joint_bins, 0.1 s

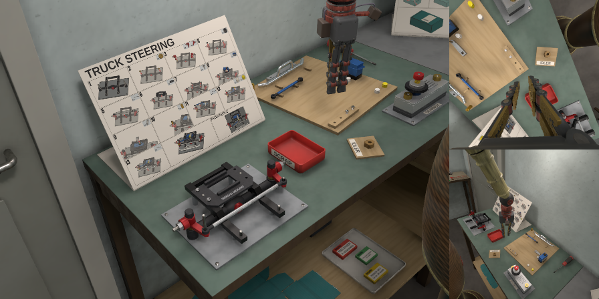R joints -2 13 41 98 2 27 -67, 519 24 1031, 0 1 -100, -92 38 1, 21. Torso joints 415. Base. Camera -200 773 1621, 68 -40 -61, -55 -83 -7

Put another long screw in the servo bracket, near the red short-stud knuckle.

136 131 128 125 128 128 108 41 128 128 128 128
